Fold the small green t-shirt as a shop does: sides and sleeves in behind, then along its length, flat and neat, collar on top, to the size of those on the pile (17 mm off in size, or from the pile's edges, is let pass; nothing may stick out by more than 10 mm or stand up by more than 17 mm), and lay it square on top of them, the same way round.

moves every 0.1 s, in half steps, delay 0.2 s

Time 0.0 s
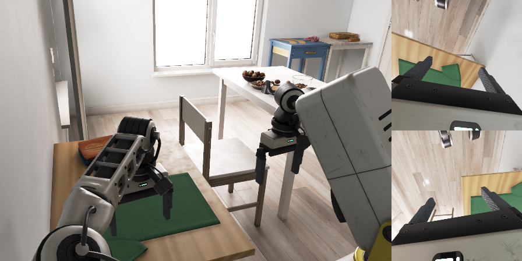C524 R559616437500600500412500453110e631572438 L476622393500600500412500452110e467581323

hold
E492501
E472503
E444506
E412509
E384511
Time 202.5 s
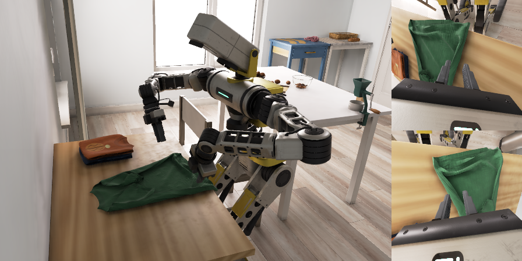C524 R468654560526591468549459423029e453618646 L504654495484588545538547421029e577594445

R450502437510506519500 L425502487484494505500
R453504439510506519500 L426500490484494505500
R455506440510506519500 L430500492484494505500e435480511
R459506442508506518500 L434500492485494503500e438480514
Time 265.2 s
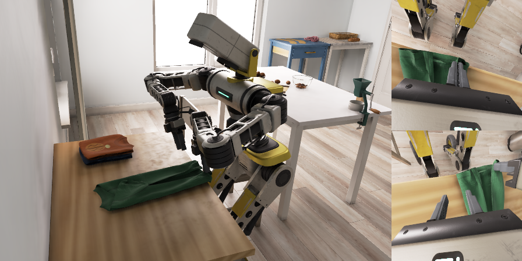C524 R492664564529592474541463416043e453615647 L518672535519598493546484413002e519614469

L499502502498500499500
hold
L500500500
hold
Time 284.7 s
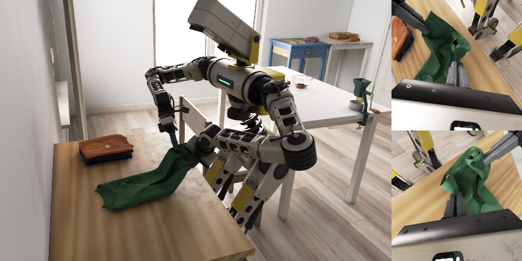C524 R486655548532578447485449415004e455608648 L502655519472579555579551467004e574600446

R479480489499522481500 L480480487516478491500
R475480487500522479500 L478480486517478489500
R474480486502524479500 L476478485518476487500
R474478486503524477500 L475478484519476485500
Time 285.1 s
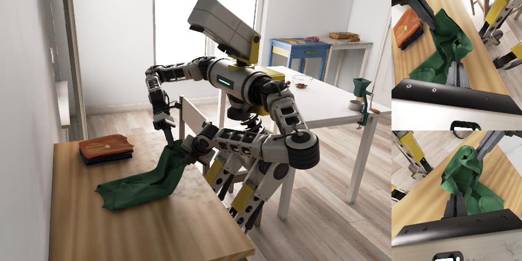C524 R481650545534573441464452420004e455606649 L497650516468574560587548488004e576599446

R475478484504524475500 L473478483520476484500
R471478482504524475500 L473478483518476483500
R471478482504524475500 L471480482518476483500
R471480482503524474500 L468480483520476484500
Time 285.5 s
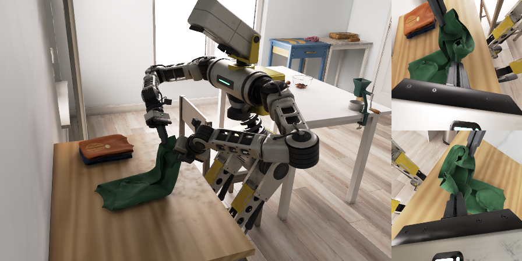C524 R475645541535569437442463427004e454606648 L491645512465569564592537511004e575599445

R469484481503524472500 L469482481520476484500
R469486481505524473500 L469486481520476484500
R471488482504524475500 L469490481521476482500e487496500
R471492482504526475500 L471492482519476481500
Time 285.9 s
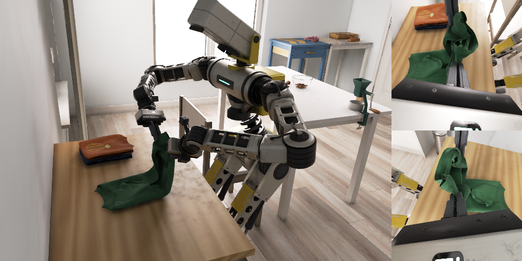C524 R468641537537563432424479439004e453606646 L484641508462563567592522532004e573599445

R471498482507524474500 L471496482518476480500
R471502482507522474500 L473502483518476480500
R471506482509522475500 L473508483518478480500
R473512483510522473500 L473512483516478479500
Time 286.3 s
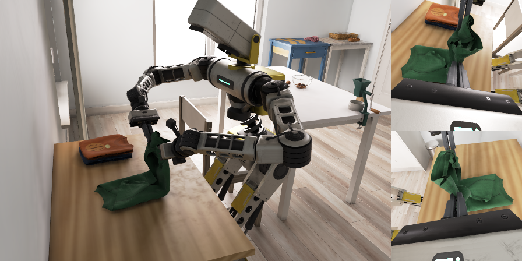C524 R462640533536559428412498453004e453607644 L478640504459559569586502550004e569599445

R473516483510522473500 L473516483517478477500
R473520483511522474500 L473520483517478477500
R472522485511522476500 L475522484517478477500
R475522484509522475500 L475524484516480479500
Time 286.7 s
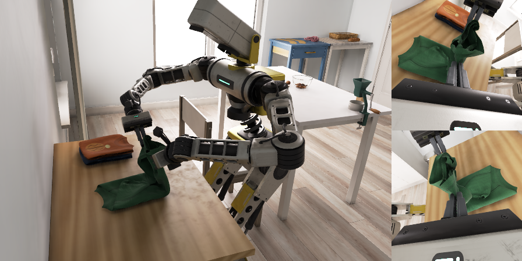C524 R456644529536558427407520469004e452609640 L472644501457558570575480563004e565601446

R475524484510520473500 L472524485516480479500
R475526484511520474500 L472524485514480478500
R474526486511520476500 L476524485514480478500
R475524487508520477500 L476524485516478479500
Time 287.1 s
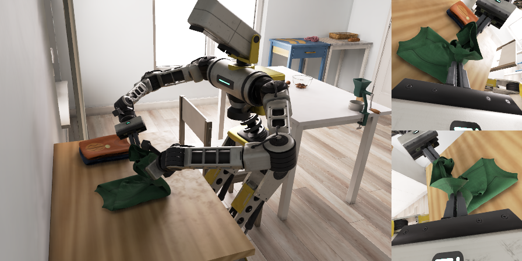C524 R450649526536557426409540486004e451611635 L466649497456556570560461570004e560603447

R476522485510520478500 L476522485516480479500
R476520485511520476500 L476522485514482478500
R475520487510518478500 L476522485513482480500
R477522488510518478500 L475522487513482480500
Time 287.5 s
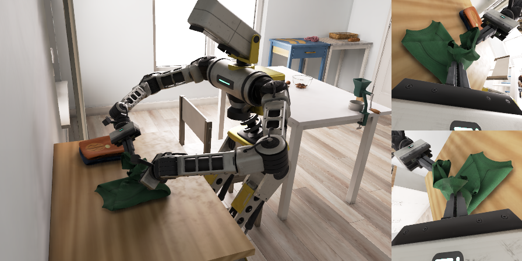C524 R445654523535556424417556503004e451613631 L461654494455556570541444572004e555606449

R478522486510518478500 L477522488513482480500
R478522486510518478500 L478522486512482482500
R478522486510518481500e497500476 L478522486512482482500
R479522489510516481500e497500476 L480522487512482482500
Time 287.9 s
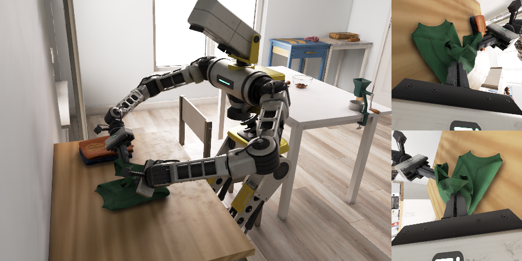C524 R440659520534555424429568518004e451615626 L456659491454556569522432570004e550608451

R479522489509516480500e500504475 L479522489512484482500
R479524489509516480500 L479522489512484482500
R482522488508516481500 L481522490511484483500
R483520489508514481500 L483522489511486483500
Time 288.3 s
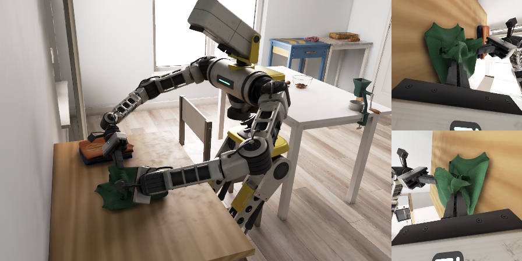C524 R435664517533555424444576531004e451616620 L451664488453556568503424564004e545610453

R482522491509514482500 L483522489511486483500
R482520491509514484500 L482520491510486485500
R489510494 L489512494
R496504498501502498500
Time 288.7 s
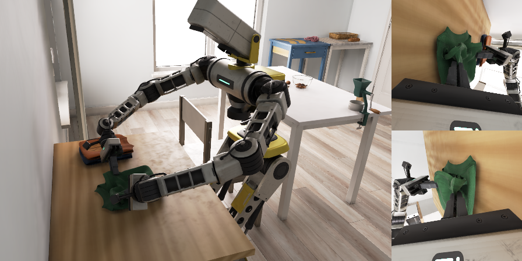C524 R431668515532556424458581541004e451617614 L447669486452556568487419557004e540612456

L500498500500498500500
hold
hold
hold
